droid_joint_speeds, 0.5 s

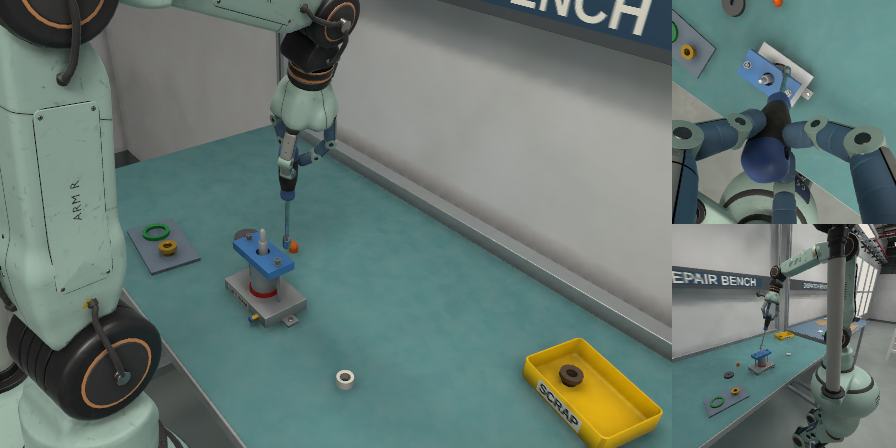R joints -8 -9 111 16 64 93, 360 118 1172, 7 28 -96, 0 -96 -28, 21, tips 0 -24 146, 6 4 139, -21 12 146. Torso joints 278. Base. Camera -145 -513 1591, 57 61 -55, 74 -67 3

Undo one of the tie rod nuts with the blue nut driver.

[-0.50, 0.05, -0.24, -0.57, 0.37, 1.93, 0.96, 0.000, 0.000, 0.000, 0.000, 0.000, 0.000, 0.000, 0.000, 0.000, 0.000, 0.000, 0.000, 0.000]
